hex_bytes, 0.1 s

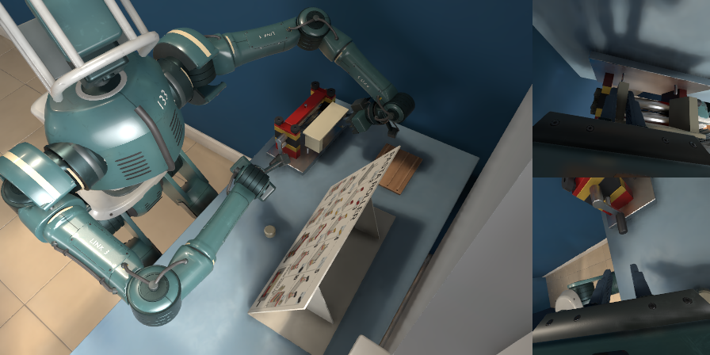R -91 849 645, -6 76 65, 68 50 -53, 32. L 163 874 861, -59 65 48, -63 0 -78, 15. Base. Camera 950, -5 80 60, 100 7 0

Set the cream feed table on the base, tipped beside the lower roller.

800800800800800800B4C7F28038427F18007FDEEB800800800
